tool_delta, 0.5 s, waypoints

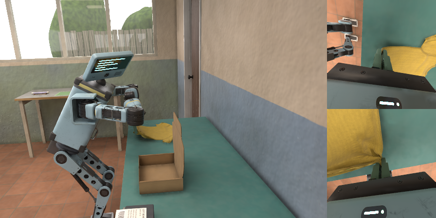R -216 623 1643, 13 99 1, 10 0 -100, 4. L -252 623 1897, 13 99 2, 99 -13 9, 4. Base. Camera 693, -1 27 96, 100 3 0

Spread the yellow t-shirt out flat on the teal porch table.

R500507500500500500499 L500500500500500500498 B500500500
